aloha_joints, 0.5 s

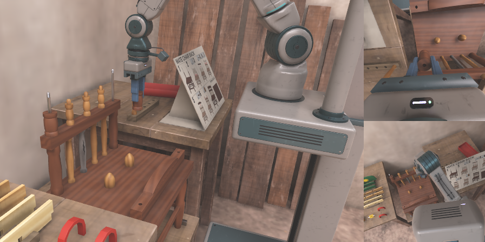R joints -23 34 -10 115 11 32 6, 500 113 943, 0 0 -100, 2 100 0, 31. Torso joints 600. Base. Camera 109 996 1255, 24 -90 -38, -96 -29 8
[-0.394, 0.592, -0.175, 2.013, 0.188, 0.554, 0.111, 0.28, 0.600, 0.000, 0.000, 0.000]

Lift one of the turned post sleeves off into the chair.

[-0.315, 0.918, -0.079, 1.957, 0.241, 0.273, 0.058, 0.00, 0.600, 0.000, 0.000, 0.000]
